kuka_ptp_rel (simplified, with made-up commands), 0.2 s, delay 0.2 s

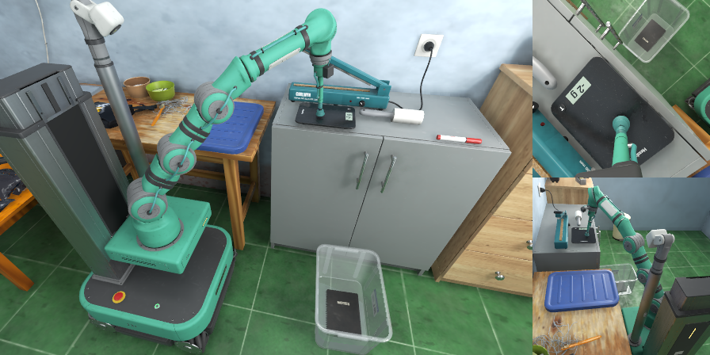R joints -36 41 -8 37 -40 125 29, 592 408 828, 11 16 -98, -57 -80 -19, 40. Torso joints 111. Camera 597 -553 1321, -16 74 -65, 98 21 0

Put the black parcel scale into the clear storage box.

GRIP(0.0)
